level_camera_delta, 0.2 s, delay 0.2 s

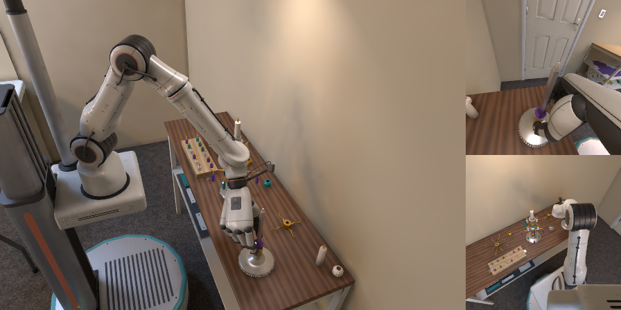R 107 841 642, 38 92 -8, -24 2 -97, 25, tips 21 34 176, 21 100 178, 9 61 98, -14 58 85, -31 58 76. Base. Camera 945, 2 60 80, 100 -3 0

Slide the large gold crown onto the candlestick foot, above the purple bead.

R498495500500500500501t500500500i500500500m500500505r501497506l501498508 B500500500
